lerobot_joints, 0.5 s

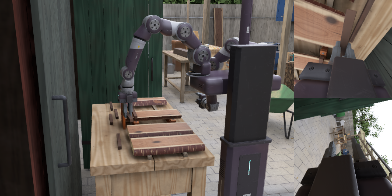R joints -42 79 46 62 42 -95 -85, 481 -5 78, 100 1 0, 0 0 100, 46. L joints 90 39 26 93 0 21 93, 60 584 135, 0 1 -100, -6 100 1, 17. Torso joints 896. Base. Camera -1397 849 630, 93 -24 -26, -25 -97 0
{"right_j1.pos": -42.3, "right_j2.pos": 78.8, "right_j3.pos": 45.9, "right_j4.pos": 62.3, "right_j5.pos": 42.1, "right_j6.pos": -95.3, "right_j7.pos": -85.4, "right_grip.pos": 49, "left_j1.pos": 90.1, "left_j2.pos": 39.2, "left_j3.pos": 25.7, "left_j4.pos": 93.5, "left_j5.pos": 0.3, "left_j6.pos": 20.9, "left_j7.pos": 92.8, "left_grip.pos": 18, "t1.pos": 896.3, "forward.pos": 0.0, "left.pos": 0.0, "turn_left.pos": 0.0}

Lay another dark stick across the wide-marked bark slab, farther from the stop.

{"right_j1.pos": -42.4, "right_j2.pos": 78.8, "right_j3.pos": 45.9, "right_j4.pos": 62.3, "right_j5.pos": 42.1, "right_j6.pos": -95.2, "right_j7.pos": -85.4, "right_grip.pos": 49, "left_j1.pos": 77.8, "left_j2.pos": 21.6, "left_j3.pos": 37.1, "left_j4.pos": 118.0, "left_j5.pos": 3.3, "left_j6.pos": 3.2, "left_j7.pos": 97.8, "left_grip.pos": 0, "t1.pos": 896.3, "forward.pos": 0.0, "left.pos": 0.0, "turn_left.pos": 0.0}
